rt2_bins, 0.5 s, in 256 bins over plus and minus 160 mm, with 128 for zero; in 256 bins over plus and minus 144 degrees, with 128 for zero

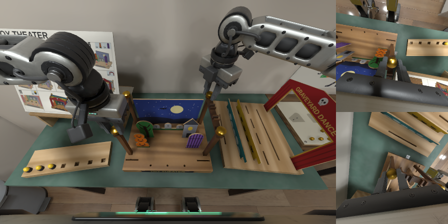R 437 -150 220, 0 0 -100, -83 -55 0, 26. L 293 151 221, 0 0 -100, 9 100 0, 26. Base. Head 0 52. Camera 115 0 529, 61 0 -79, 0 -100 0

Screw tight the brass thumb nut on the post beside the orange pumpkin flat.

0 128 128 128 128 128 90 216 128 128 128 128 128 90 216 128 128 128 128 128
